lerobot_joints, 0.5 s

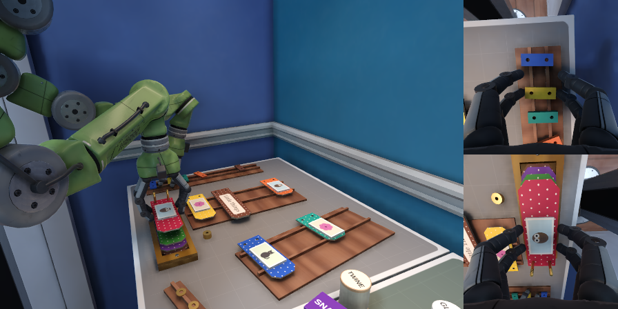R joints -41 -47 61 93 129 135 0, 272 -30 62, 0 0 -100, -99 16 0, 53, tips 18 -35 147, 18 34 147, -18 34 146, -18 -35 147. L joints 3 -33 76 49 117 144 16, 354 236 28, -33 8 -94, 23 97 0, 54, tips 18 35 147, 18 -35 147, -18 -35 147, -18 35 147. Torso joints 745. Base. Camera 127 -638 386, 46 83 -31, 87 -50 -5
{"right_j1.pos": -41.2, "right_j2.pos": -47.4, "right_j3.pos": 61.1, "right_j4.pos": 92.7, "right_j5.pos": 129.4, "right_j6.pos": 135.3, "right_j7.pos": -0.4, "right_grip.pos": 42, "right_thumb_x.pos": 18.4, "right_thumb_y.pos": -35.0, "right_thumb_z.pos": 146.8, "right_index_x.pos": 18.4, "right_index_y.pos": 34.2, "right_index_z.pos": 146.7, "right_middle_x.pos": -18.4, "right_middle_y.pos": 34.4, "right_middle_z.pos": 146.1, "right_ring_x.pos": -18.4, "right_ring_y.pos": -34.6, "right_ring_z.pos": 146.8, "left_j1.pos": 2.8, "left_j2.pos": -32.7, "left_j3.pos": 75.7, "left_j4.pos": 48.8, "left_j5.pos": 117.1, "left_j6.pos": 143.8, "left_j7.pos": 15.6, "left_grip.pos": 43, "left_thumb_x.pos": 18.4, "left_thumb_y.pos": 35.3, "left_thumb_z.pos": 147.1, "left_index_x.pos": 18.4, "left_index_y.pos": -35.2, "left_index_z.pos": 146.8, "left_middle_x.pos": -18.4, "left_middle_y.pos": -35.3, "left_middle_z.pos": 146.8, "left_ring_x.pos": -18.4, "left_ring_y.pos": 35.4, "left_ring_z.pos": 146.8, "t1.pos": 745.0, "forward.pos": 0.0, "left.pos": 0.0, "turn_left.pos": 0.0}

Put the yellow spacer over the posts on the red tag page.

{"right_j1.pos": -41.1, "right_j2.pos": -45.4, "right_j3.pos": 56.9, "right_j4.pos": 92.6, "right_j5.pos": 132.4, "right_j6.pos": 130.9, "right_j7.pos": 2.5, "right_grip.pos": 30, "right_thumb_x.pos": 18.4, "right_thumb_y.pos": -33.7, "right_thumb_z.pos": 146.7, "right_index_x.pos": 18.4, "right_index_y.pos": 31.6, "right_index_z.pos": 146.4, "right_middle_x.pos": -18.4, "right_middle_y.pos": 31.8, "right_middle_z.pos": 145.7, "right_ring_x.pos": -18.4, "right_ring_y.pos": -31.6, "right_ring_z.pos": 146.5, "left_j1.pos": 2.8, "left_j2.pos": -32.7, "left_j3.pos": 75.7, "left_j4.pos": 48.8, "left_j5.pos": 117.1, "left_j6.pos": 143.9, "left_j7.pos": 15.6, "left_grip.pos": 41, "left_thumb_x.pos": 18.4, "left_thumb_y.pos": 33.8, "left_thumb_z.pos": 146.3, "left_index_x.pos": 18.4, "left_index_y.pos": -33.4, "left_index_z.pos": 146.1, "left_middle_x.pos": -18.4, "left_middle_y.pos": -33.4, "left_middle_z.pos": 146.5, "left_ring_x.pos": -18.4, "left_ring_y.pos": 32.5, "left_ring_z.pos": 146.5, "t1.pos": 745.0, "forward.pos": 0.1, "left.pos": 0.1, "turn_left.pos": 0.0}
